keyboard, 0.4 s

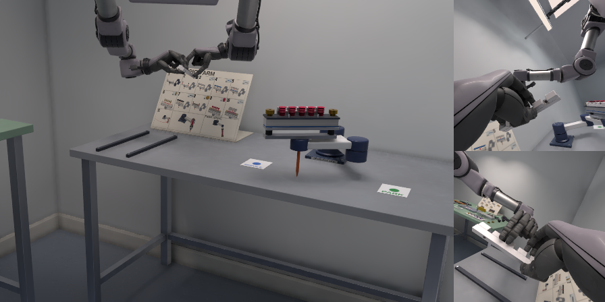R -130 277 2043, -51 84 -21, -85 -44 30, 23, tips 15 28 124, 22 67 125, 5 66 125, -12 43 56, -28 40 50. L -158 259 1987, 86 41 -32, -48 85 -21, 6, tips 14 -35 124, 21 -56 125, 5 -57 125, -12 -43 56, -28 -39 52. Base. Camera 564, 1 28 96, 100 -3 0

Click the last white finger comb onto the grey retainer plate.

R> z11 thumb 0 -6 1 index 0 4 0 middle 0 6 0 ring 0 -2 9 little 1 -2 7 L> x6
